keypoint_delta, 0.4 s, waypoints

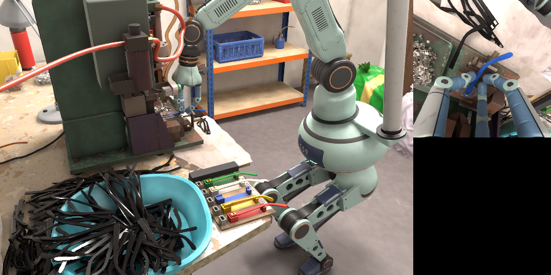R -86 500 1084, -13 99 -5, 39 0 -92, 12, tips 0 -22 147, 9 5 147, -9 5 147. Base. Camera 593, -1 49 87, 100 3 0

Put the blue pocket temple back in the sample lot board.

R494510499501501496498501504t500500500i500501500m500500500 B500500500
